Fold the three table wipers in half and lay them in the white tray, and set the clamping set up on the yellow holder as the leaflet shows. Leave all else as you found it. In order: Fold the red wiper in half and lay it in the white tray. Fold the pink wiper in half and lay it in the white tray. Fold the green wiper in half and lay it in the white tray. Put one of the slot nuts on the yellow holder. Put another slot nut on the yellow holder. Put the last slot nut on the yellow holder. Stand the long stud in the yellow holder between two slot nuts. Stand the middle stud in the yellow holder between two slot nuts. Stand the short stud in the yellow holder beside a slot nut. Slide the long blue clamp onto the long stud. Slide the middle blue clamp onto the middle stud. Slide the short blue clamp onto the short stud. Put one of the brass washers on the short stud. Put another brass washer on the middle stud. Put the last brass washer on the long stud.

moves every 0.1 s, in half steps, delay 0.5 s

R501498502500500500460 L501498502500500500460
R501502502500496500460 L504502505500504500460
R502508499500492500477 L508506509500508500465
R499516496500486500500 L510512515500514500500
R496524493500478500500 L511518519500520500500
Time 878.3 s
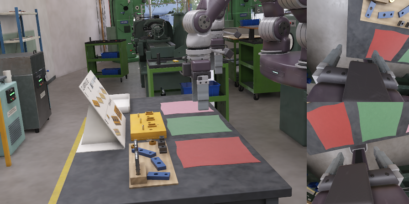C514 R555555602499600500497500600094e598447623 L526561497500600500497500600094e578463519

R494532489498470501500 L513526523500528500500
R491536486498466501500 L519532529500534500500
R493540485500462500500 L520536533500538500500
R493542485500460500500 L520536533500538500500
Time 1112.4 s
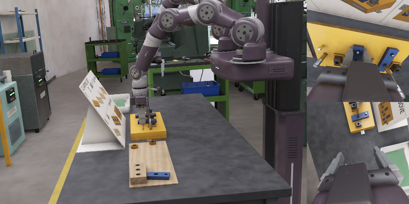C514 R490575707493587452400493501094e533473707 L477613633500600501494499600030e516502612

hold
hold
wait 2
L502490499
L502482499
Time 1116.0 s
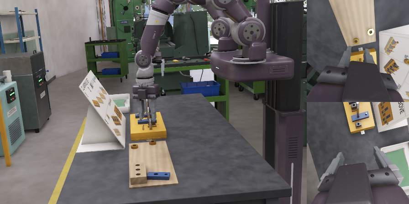C514 R490574707493587452400493501094e533473707 L485594579500600501405500532040e520476578

L510502443500462500500
L510502443499462498500
L511502444499462498500
L511502444498462501500
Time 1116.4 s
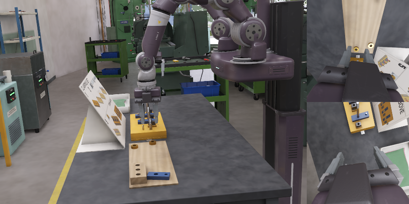C514 R490574707493587452400493501094e533473707 L487594567500600501400500504040e521477571

L510502443498462501500
L510502443499462498500
L510502443499464498500
L510502443498464501500
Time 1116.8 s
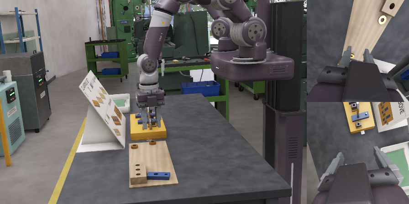C514 R490574707493587452400493501094e533473707 L489595555500600501403500476040e522477563

L510502443498462501500
L511500444500462500500
L509502445499462498500
L511502444499462498500
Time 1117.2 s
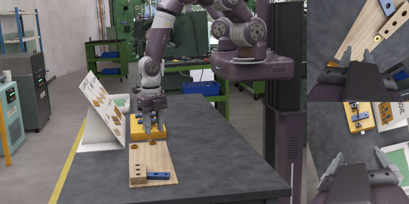C514 R490574707493587452400493501094e533473707 L491596543500600501413501450040e523479555

L508502444498462501500
L511502444498462501500
L510504443497462500500
L509510445499462498500
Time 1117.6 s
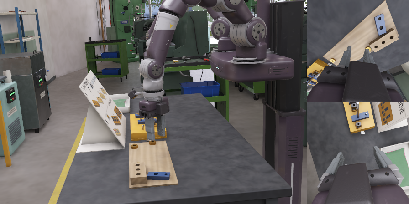C514 R490574707493588452400493501094e533473707 L492597531500600501430501428040e525480548

L509516448500464500500
L509524451498468501500
L508536465497480500500
L505544481
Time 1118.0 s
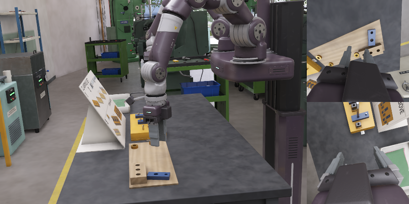C514 R490574707493588452400493501094e533473707 L494597519500600501453501412040e527483541

L502544493
L502538499
L503528500
L503520500
